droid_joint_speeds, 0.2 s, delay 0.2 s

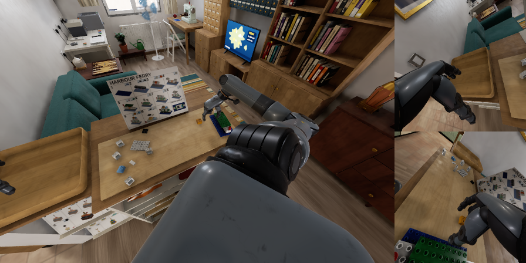R joints -32 57 34 96 97 -76 -66, 324 -585 101, -1 -1 -100, 75 66 -2, 44, tips 17 5 124, 27 88 125, 6 44 75, -13 40 66. L joints 48 39 -34 115 35 -100 55, 597 107 312, 0 0 -100, -100 0 0, 96, tips 17 13 122, 29 -106 123, 6 -107 125, -18 -107 121. Torso joints 757. Base. Head -58 51. Camera 91 -65 656, 34 -53 -78, -85 -53 0

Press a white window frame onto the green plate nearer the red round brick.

[0.37, 0.10, -0.52, 0.23, -0.24, 0.29, 0.53, 0.78, 0.002, 0.035, -0.004, -0.003, -0.041, -0.004, 0.000, 0.000, -0.005, 0.000, 0.000, 0.000, 0.00, 0.00, 0.00, -0.01, 0.00, 0.00, 0.00, 0.00, 0.000, 0.000, 0.000, 0.000, 0.000, 0.000, 0.000, 0.000, 0.000, 0.000, 0.000, 0.000, 0.001, 0.000, 0.000, 0.00, 0.00, 0.00]
